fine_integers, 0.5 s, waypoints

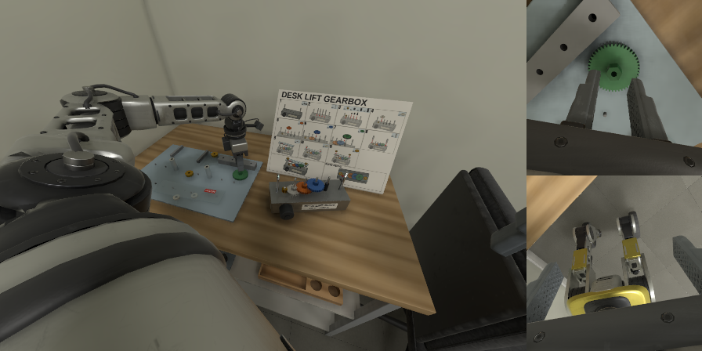R 300 -100 324, 0 0 -100, 0 -100 0, 110. L 386 469 61, 0 0 -100, -45 -89 0, 29. Base. Head 45 43. Camera 99 59 466, 52 52 -68, 71 -71 0
29968,-9965,32373,-31400,13,-3,11000,38637,46912,6101,30544,-7321,-15,2864,0,0,0,7864,7492

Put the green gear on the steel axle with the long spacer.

29971,-9960,32372,-31400,12,-1,11000,38537,46948,3769,29547,-10670,-25,2864,1,-1,-2,7840,7495
